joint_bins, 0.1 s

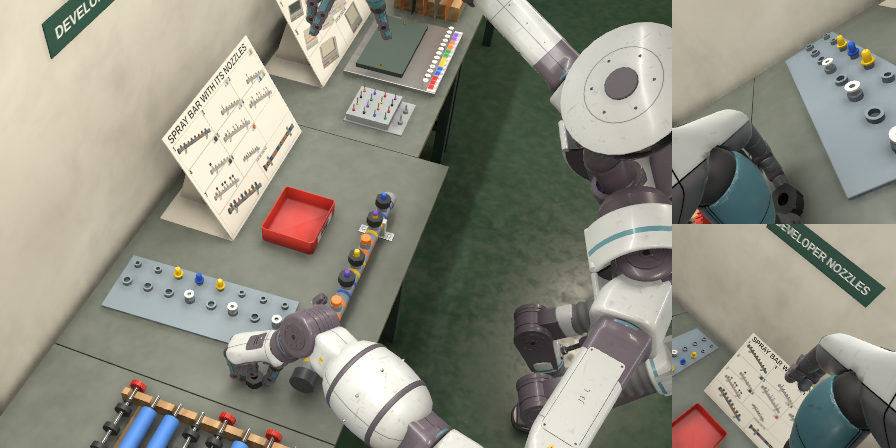R joints 147 47 -62 105 82 -108 54, 682 -195 501, 0 0 -100, 100 0 0, 119, tips 21 -14 152, 30 130 154, 6 130 155. L joints 106 63 -73 107 56 -62 43, 803 326 21, 1 0 -100, -100 8 -1, 16, tips 22 -32 153, 23 -81 155, 9 -56 79. Torso joints 268. Base. Camera 605 1161 1398, 4 -68 -73, -99 -10 4

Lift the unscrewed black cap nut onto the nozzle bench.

128 128 128 128 128 128 128 255 128 128 128 128 128 128 128 128 128 128 128 128 128 128 128 128 37 128 128 128 128 128 128 128 128 128 128 128 128 128
